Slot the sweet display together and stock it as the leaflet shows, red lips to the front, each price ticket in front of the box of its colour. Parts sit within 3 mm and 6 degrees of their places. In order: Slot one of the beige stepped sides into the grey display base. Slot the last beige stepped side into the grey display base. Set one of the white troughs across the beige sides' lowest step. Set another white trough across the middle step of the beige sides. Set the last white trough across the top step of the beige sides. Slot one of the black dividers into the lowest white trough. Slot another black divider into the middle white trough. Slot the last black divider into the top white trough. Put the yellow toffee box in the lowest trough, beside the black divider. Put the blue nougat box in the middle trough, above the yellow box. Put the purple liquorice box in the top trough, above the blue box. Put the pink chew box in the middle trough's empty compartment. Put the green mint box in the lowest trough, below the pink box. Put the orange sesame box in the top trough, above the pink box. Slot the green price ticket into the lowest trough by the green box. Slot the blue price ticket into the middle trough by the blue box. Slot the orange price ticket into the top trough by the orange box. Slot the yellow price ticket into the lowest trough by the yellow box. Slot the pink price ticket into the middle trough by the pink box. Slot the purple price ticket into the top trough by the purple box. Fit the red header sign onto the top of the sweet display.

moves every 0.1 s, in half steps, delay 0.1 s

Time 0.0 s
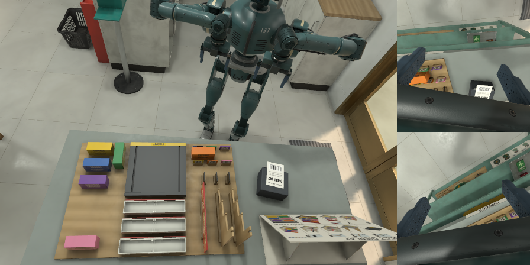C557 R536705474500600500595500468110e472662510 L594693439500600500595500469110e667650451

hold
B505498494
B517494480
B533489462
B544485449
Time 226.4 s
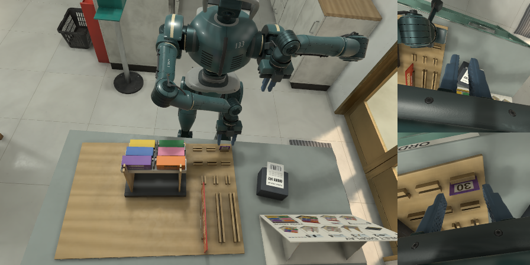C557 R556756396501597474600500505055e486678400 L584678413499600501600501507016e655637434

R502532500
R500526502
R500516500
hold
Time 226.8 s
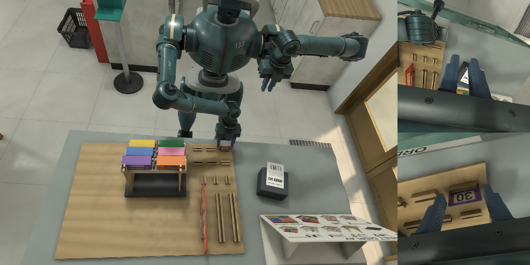C557 R556762396501597474600500505055e487681400 L584678413499600501600501507016e655637434

hold
hold
R500500500500500500460
R500500500500500500460
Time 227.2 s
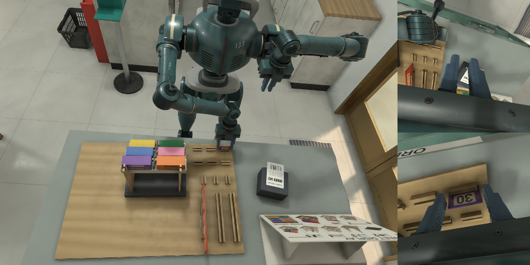C557 R556763396501597474600500505055e488682400 L584678413499600501600501507016e655637434

R500500500500500500460
R500500500500500500490
R500500500500500500490
R500500500500500500490
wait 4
R500482500
R498460498
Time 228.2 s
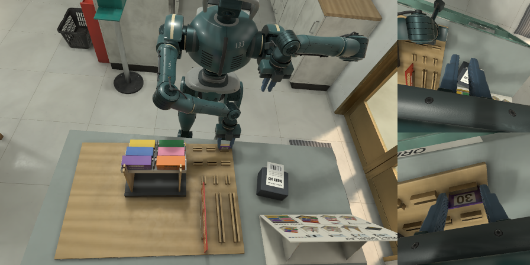C557 R556763396501597474600500505048e488682400 L584678413499600501600501507016e655637434

R489438495
R477426491
R455418480
R433420471
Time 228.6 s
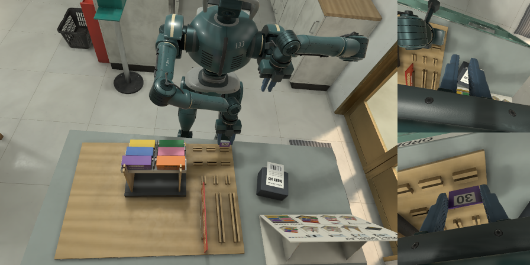C557 R554751395501597474600500505048e483674400 L584678413499600501600501507016e655637434

R418424467
R414428464
R412430462
R412432462
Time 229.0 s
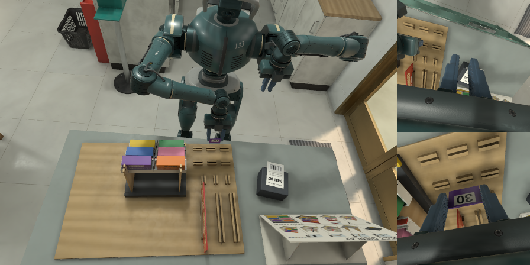C557 R538735389502597474600500506048e465664403 L584678413499600501600501507016e655637434

R412432464
R412434464
R410440463e426474549
R405448459
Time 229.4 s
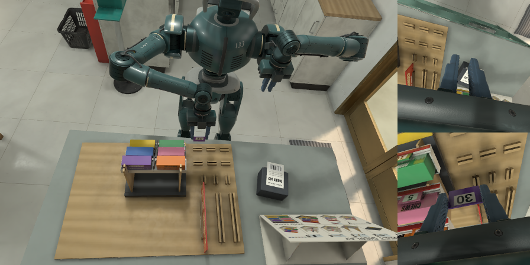C557 R520721381502597474600500506048e447658412 L584678413499600501600501507016e655637434

R399460458
R395468457
R395470457
R395472457
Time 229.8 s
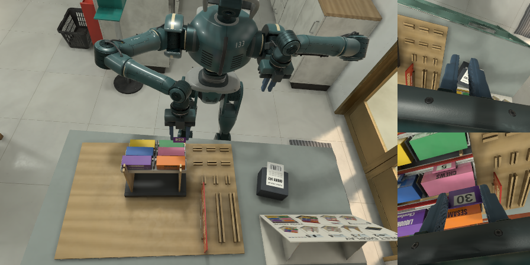C557 R499711373502597474600500506048e433656423 L584678413499600501600501507016e655637434

R395474457
R395478457
R397490458e476506530
R406510463e481510523
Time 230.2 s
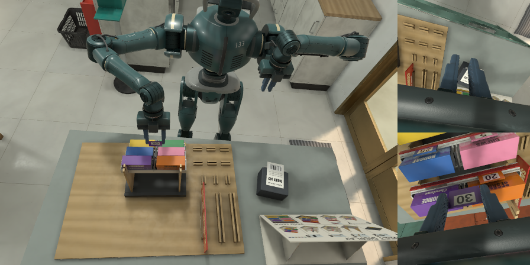C557 R477706364502597474600499506048e425658432 L584678413499600501600501507016e655637434

R438538477e488514514
R474560490
R495560497
R502544500
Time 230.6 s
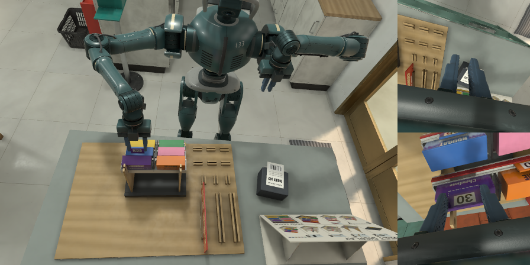C557 R463713359502597475600499506048e422661435 L584678413499600501600501507016e655637434

R502524502
hold
R500502500
hold
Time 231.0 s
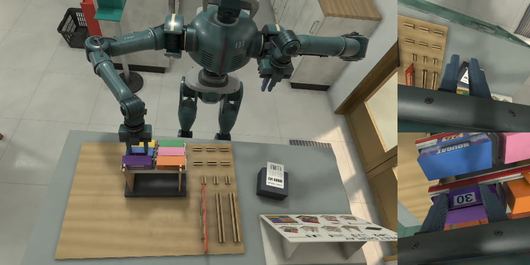C557 R463719358502597474600500506048e422663435 L584678413499600501600501507016e655637434

hold
R500500498498502500500
R500502498
R500506498
R500508500498500500500
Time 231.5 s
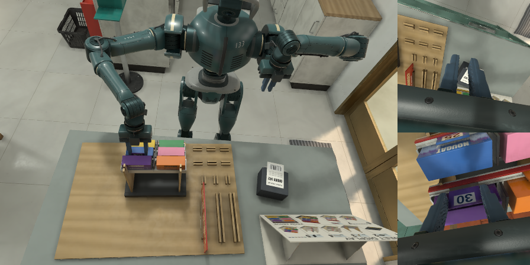C557 R463719358501596474600500505048e422664435 L584678413499600501600501507016e655637434

R500510498
R500510498
R500512498
R502514500
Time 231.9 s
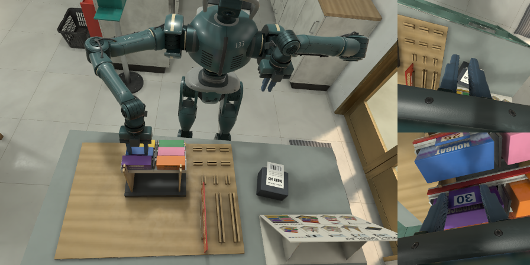C557 R463721358501596473600500505048e422664435 L584678413499600501600501507016e655637434

R502516500
R500516500
R500510500
hold
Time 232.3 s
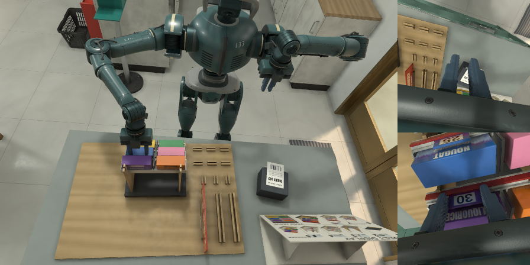C557 R463724358501596473600500505048e422665434 L584678413499600501600501507016e655637434

hold
hold
R498502500502500500510
R498502500502500500507
hold
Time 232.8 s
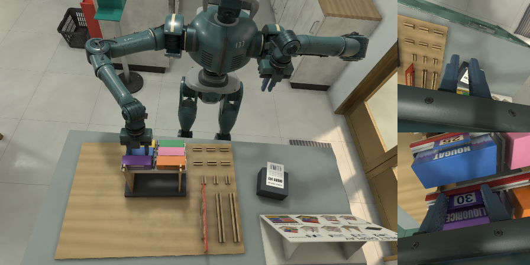C557 R463724358501596473600500504056e422666434 L584678413499600501600501507016e655637434

hold
R502486500
R502466500
R500440500
